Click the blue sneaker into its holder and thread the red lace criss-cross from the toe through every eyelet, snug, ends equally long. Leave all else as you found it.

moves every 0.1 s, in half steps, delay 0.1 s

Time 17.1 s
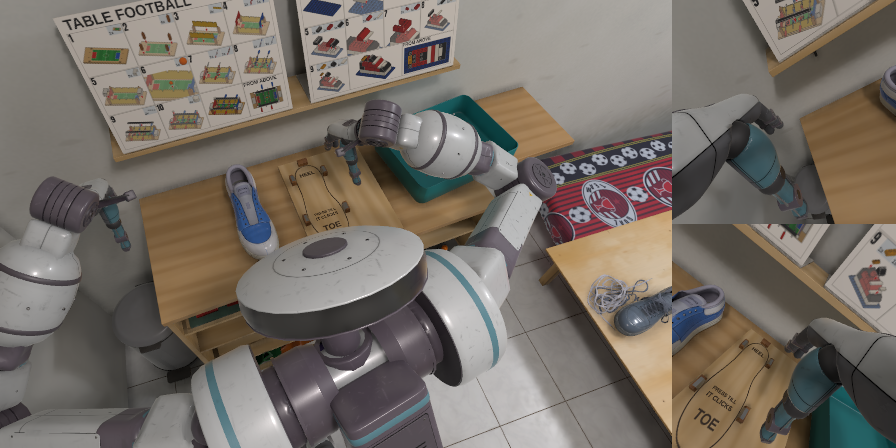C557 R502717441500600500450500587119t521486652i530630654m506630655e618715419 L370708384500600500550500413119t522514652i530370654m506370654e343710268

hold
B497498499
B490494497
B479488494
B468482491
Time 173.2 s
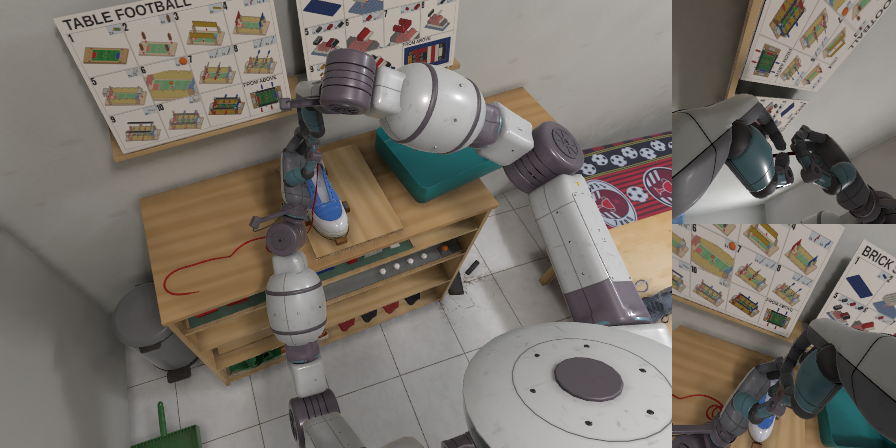C557 R483666413486599496476500597000t525550633i529564635m509556579e601661395 L485668414551415513524500403000t524456633i527430636m509446593e487779290

Lt500496500i501505500
Lt500496500i501505499
Lt500496500
Lt500495499
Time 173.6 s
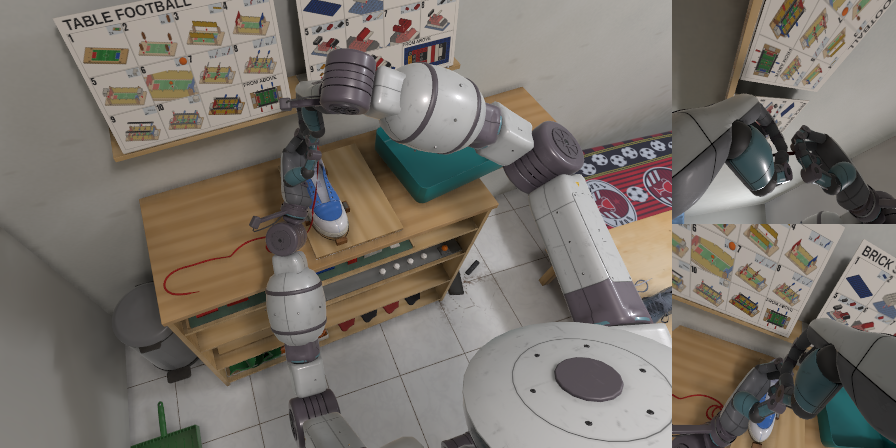C557 R483666413486599496476500597000t525550633i529564635m509556579e601661395 L485668414552415513524500403000t524452634i528435636m509446593e487779290

Lt500495499
Lt500494499
L502500501
L506498500503500492500t500497498
L512496502504500484500t501493495i501508495m500500497
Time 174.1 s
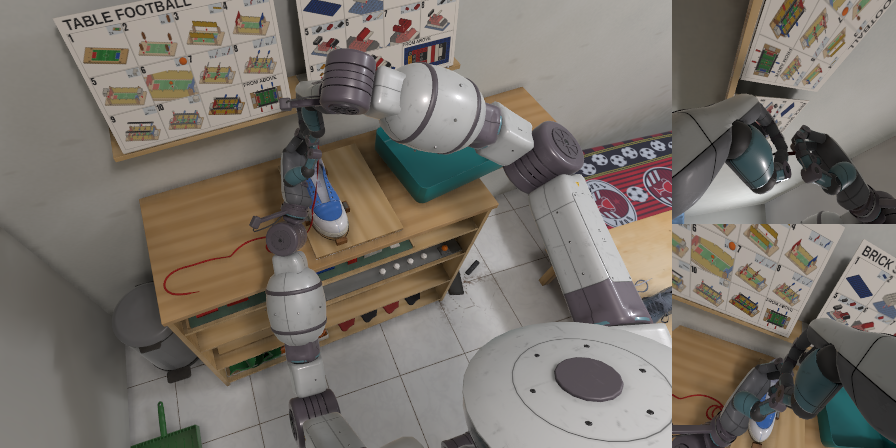C557 R483666413486599496476500597000t525550633i529564635m509556579e601661395 L485668414551415513524500403000t523449635i528435637m509446593e487779290

L518496504506500479500t503487492i503513491m500501496
L516496504505500480500t503484490i503516489
L509498503503500486500m500500496
Lm500500496
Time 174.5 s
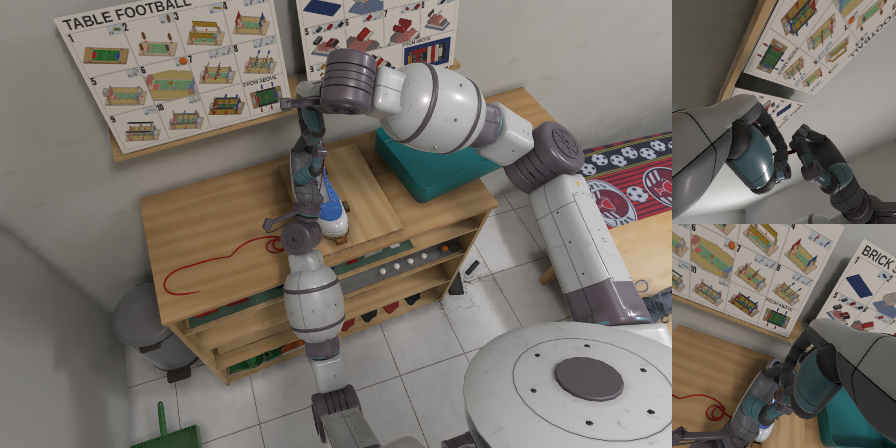C557 R483666413486599496476500597000t525550633i529564635m509556579e601661395 L488667414540409510524500403000t524450634i528436636m509447589e500781293

Lm500500496
Lm500500496
Lm500500496
Lm500500496
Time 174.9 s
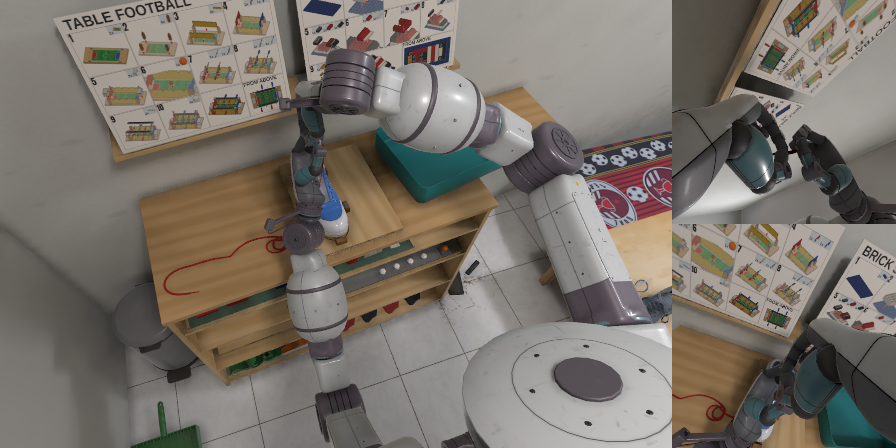C557 R483666413486599496476500597000t525550633i529564635m509556579e601661395 L487667414538408510524500403000t524450634i529436636m509446584e502781294

Rt500505497i500496497m500499503 Lm500500497
Rt500497499i499504499m500498509 Lm500499497
Rt500492500i499510500m500500510
Rt500491501i498510501m500500508 Lm500498499
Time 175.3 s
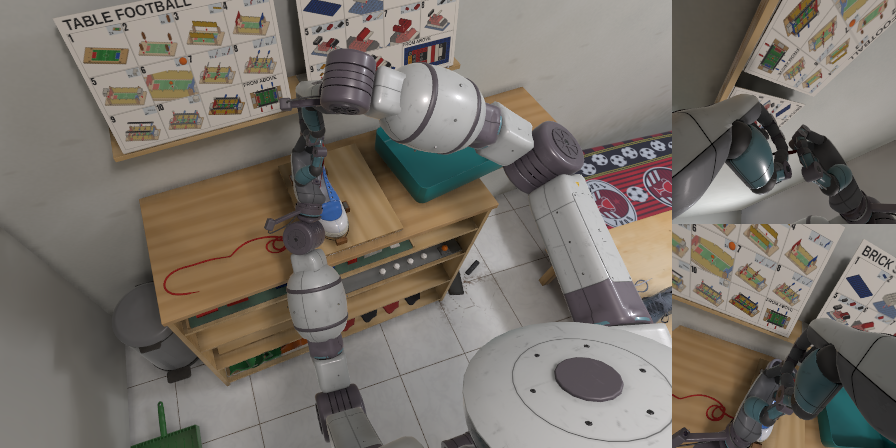C557 R483666413486599496476500597000t524548632i528567635m509554584e601661395 L487667414538408510524500403000t524450634i529436636m509446580e502781294

Rt500493501i498509501m500500507 Lm500499499
Rt500497500i499503500
Rt500499500m500500502
Rt500501500i500499500
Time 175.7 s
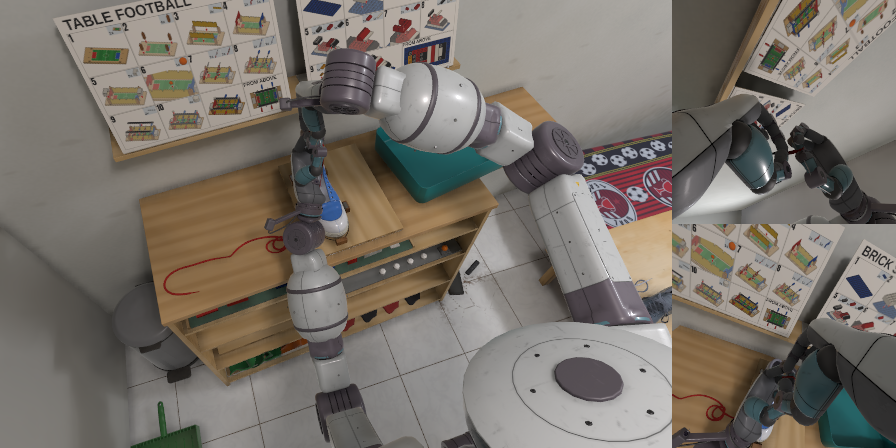C557 R483665413486599496476500597004t524541633i526576635m509554593e601661395 L487667414538408510524500403000t524450634i529436636m509444578e502781294

Ri500499500
L498500499
Rm500500501 L489506496
R500496500 L480514491e487504489
R504478501 L472518488e486506485
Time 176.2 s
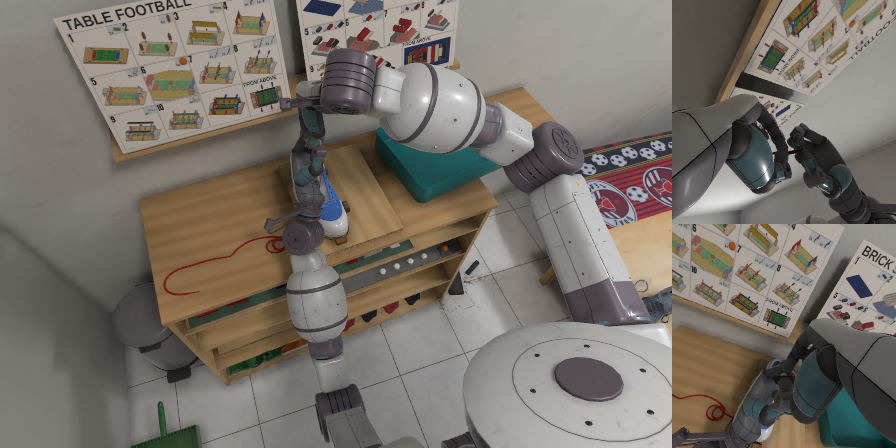C557 R483665413486599496476500597003t524542633i526576635m509555593e601661395 L487667414538408509524500403000t524450634i529436636m509444578e502782293

R512458502 L472518490
R536448511 L483510494
R555450520e538476501
R543468517e532480501
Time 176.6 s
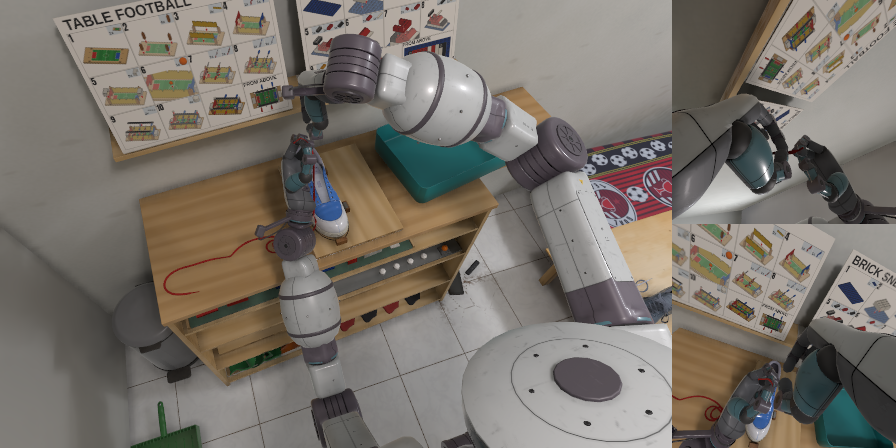C557 R486659414487599497476500597003t524542633i526575635m509554593e602658394 L481671412538408510524500403000t524450634i529436636m509444578e500783291

R516488508
hold
hold
hold
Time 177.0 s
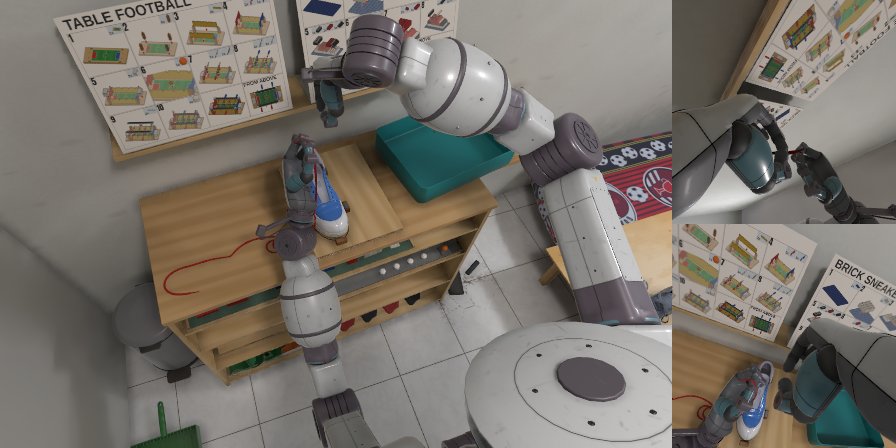C557 R491654416486599496476500597003t524542633i526575635m509555593e607655394 L482670412538408510524500403000t524450634i529436636m509444578e501782291

hold
R504498499
hold
hold
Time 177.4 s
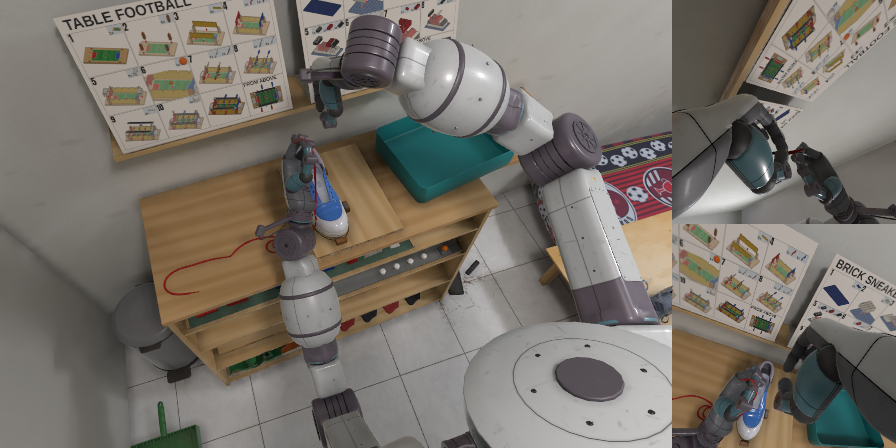C557 R492654416486599496476500597003t524542633i526575635m509554593e607655394 L482670412538408510524500403000t524450634i529436636m509444578e500782291

hold
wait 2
Rt512506502i499511506m499499505
Rt540523500i498538512m498511535
Rt555543487i501576501m495562561
